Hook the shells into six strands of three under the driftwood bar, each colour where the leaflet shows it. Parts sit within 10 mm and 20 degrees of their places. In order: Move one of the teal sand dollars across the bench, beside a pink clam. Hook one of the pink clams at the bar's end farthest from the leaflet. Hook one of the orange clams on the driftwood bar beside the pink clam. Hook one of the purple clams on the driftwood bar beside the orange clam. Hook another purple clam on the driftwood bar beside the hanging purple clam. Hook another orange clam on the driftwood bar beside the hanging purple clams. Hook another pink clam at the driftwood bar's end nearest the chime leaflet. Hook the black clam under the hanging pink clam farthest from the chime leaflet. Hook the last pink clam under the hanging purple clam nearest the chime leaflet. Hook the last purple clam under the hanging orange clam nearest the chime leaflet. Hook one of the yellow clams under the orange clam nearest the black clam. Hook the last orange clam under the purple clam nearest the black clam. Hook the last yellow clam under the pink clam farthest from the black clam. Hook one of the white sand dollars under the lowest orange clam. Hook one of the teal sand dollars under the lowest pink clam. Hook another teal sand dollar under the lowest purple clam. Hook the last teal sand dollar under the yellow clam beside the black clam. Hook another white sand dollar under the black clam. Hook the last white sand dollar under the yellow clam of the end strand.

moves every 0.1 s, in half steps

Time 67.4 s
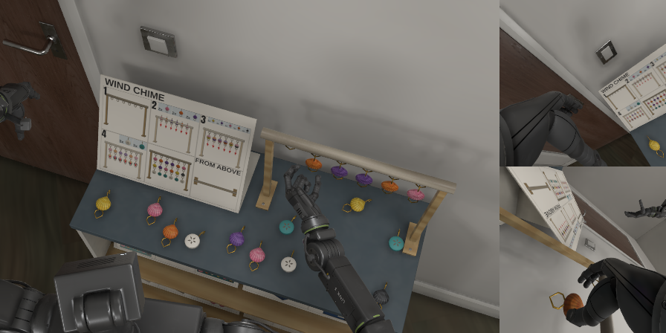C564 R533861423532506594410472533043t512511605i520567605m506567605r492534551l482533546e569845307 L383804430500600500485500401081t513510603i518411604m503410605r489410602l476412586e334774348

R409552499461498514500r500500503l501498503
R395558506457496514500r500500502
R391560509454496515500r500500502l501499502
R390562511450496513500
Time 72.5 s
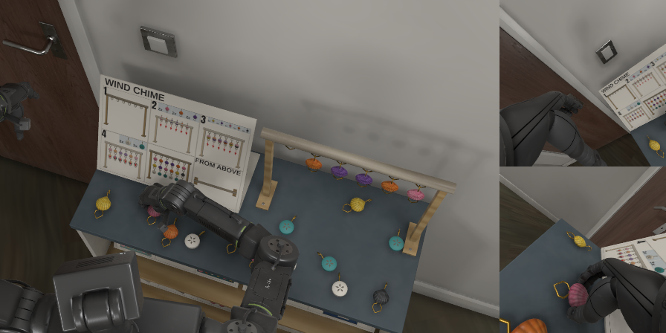C564 R436920425499600500415499553036t512514605i520563606m506562605r492534555l482533550e515864369 L383805430500600500485500401081t513510603i518411604m503410605r489410602l476412586e334774348

Rt502514497i499497499m499496498r500500497l500500498
R501498498t502515497i499494499l501500498
R501486498t501515497i499492499m500492499l501500498
R503472497503500499500i499491498m500491498r500500498l501501498
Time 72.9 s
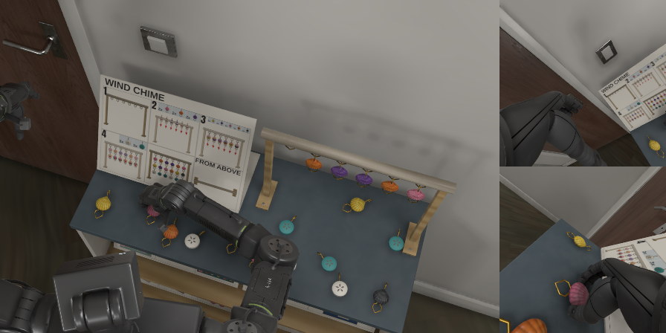C564 R436920425500600500415500553034t513517604i520563605m505562605r492534552l483533547e515864370 L383805431500600500485500401081t513510603i518411604m503410605r489410602l476412586e334774348

R518458499511500496500r500500498
R535450500520500494500r500500498l500500498
R561444501532500492500
R582442501540498489500t501516497i499492499r500500498l500500498
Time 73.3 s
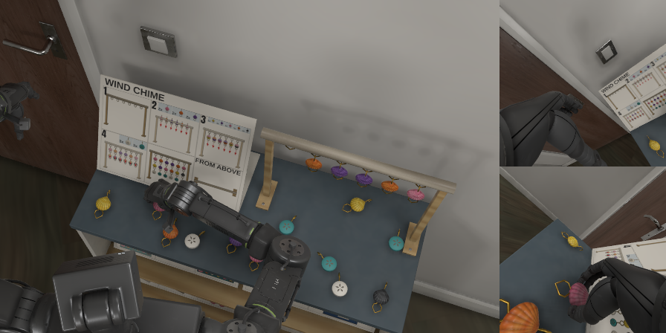C564 R443912426503599513415496553033t513516604i520562605m505562605r492534550l482533545e521862369 L383805430500600500485500401081t513510603i518411604m503410605r489410602l476412586e334774348

R596442501544498489500
R601442499545498487500
R603442495545498487500r500501498l500501499
R602440492545498487500
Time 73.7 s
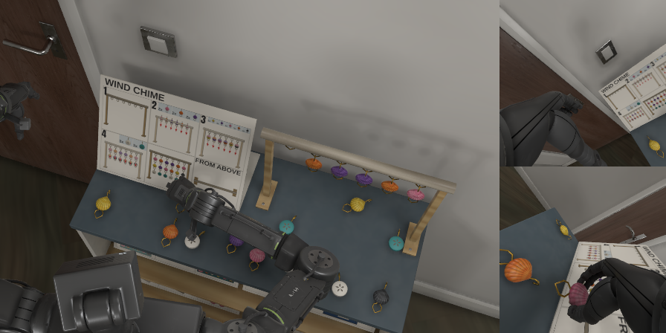C564 R459902427509592538414488550033t513516605i520562605m505562605r492535548l482534544e537860361 L383805430500600500485500401081t513510603i518411604m503410605r489410602l476412586e334774348

R603440491545498487500
R601440490548498486500e577476434
R601440490548500486500
R600438487548500486500
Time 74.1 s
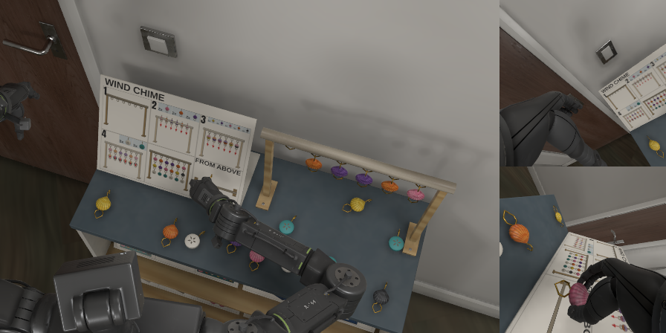C564 R476892427515578561413482545033t513516605i520562605m505562605r492535548l482534543e550856350 L383805430500600500485500401081t513510603i518411604m503410605r489410602l476412586e334774348

R598436486546498485500
R596436485546498485500
R596434485546498485500
R596432485548498486500
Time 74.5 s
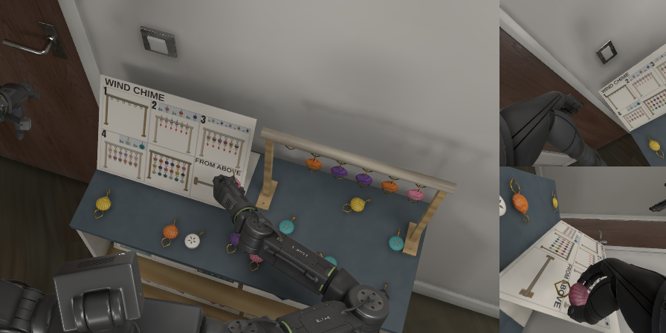C564 R492880426520558579411477539033t513516605i520562605m505562605r492535548l482534543e560852337 L383805430500600500485500401081t513510603i518411604m503410605r489410602l476412586e334774348

R594432485548498486500t500515497r499501499l500501499
R592430484548498486500
R592430486548498486500
R589428487548498486500
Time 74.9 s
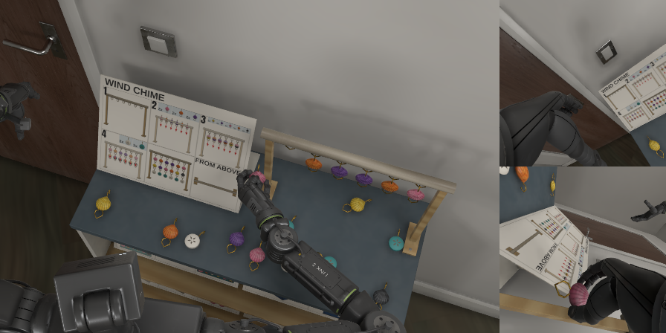C564 R505869424522537590409474532033t512516605i520562605m505562605r491536547l482535542e567848322 L383805430500600500485500401081t513510603i518411604m503410605r489410602l476412586e334774348

R585430491548500486500e503510423
R578434497548498486500e483546429
R565448507543498486500e453592442
R555468513536502488500e425628458
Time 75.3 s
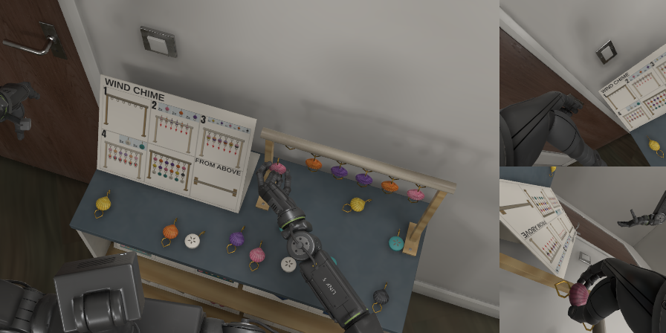C564 R518856425520507598406473522033t512516605i520562605m505562605r491536547l482535542e565853311 L383805430500600500485500401081t513510603i518411604m503410605r489410602l476412586e334774349

R541488511
R526498505
hold
R505500498503502499500
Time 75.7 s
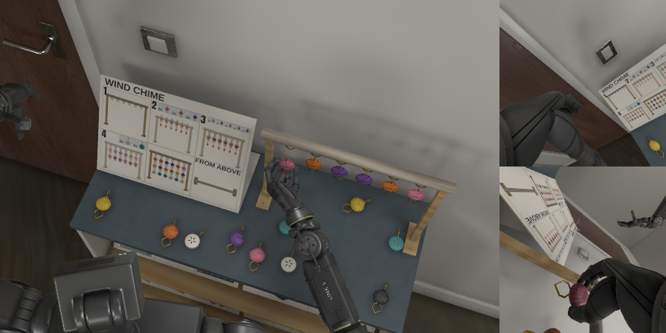C564 R522855426523500597406474522033t512516605i520562605m505562605r491536547l482535542e557866308 L383805430500600500485500401081t513510603i518411604m503410605r489410602l476412586e334774349

hold
hold
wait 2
R499498497
R500498500
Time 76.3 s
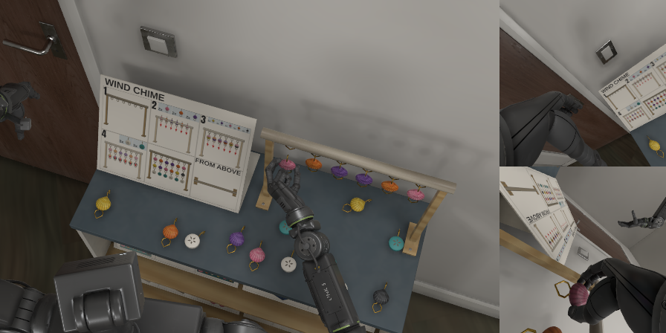C564 R522855426523500597406474522033t512516605i520562605m505562605r491536547l482535542e557867307 L383805430500600500485500401081t513510603i518411604m503410605r489410602l476412586e334774349

R501498512503500503500
R505500524504500506500
R505500528
R504500526
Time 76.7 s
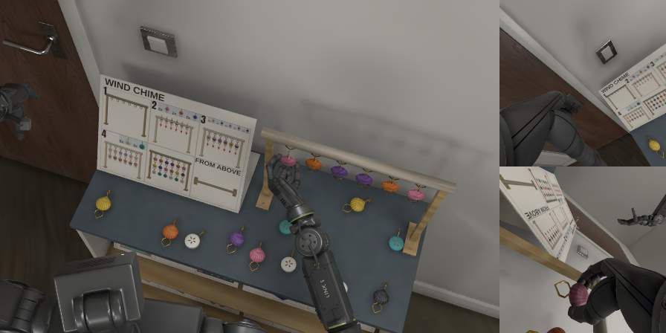C564 R523855429523499597407472522033t512516605i520562605m505562605r491536547l482535542e553871310 L383805430500600500485500401081t513510603i518411604m503410605r489410602l476412586e334774349

R505502519
R505506513
R503508508
R502510505
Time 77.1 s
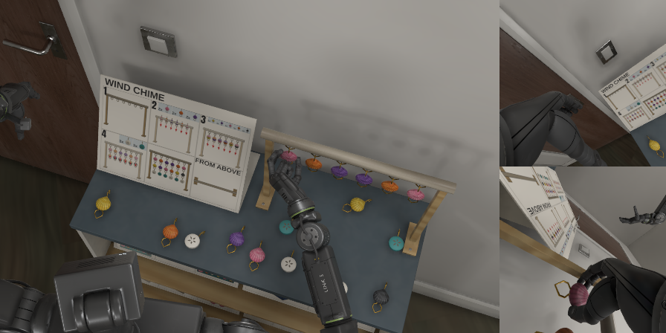C564 R524856432523499597407471522033t512516605i520562605m505562605r491536547l482535542e551873313 L383805430500600500485500401081t513510603i518411604m503410605r489410602l476412586e334774348

R502512505
R501512503
hold
hold
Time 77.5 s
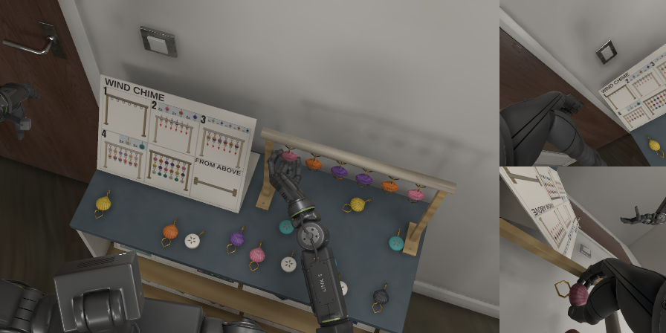C564 R524858433523499597407471522033t512516605i520562605m505562605r491536547l482535542e548875313 L383805430500600500485500401081t513510603i518411604m503410605r489410602l476412586e334774348

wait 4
R499498497
hold
hold
hold
R499500497t501508499i500496499m500496499
Rt500501500i500499500m500499500
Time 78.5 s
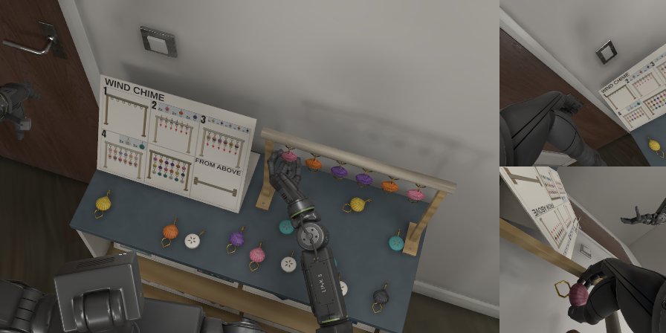C564 R524858433523499597407471522034t512516605i520562605m505562605r491536547l482535542e548875313 L383805430500600500485500401081t513510603i518411604m503410605r489410602l476412586e334774348

Rt500499500i500501500m500501500
Rt500499500i500502500m500502500
Rt500499500i500503500m500503500
R500500496t500498500i500503500m500503500
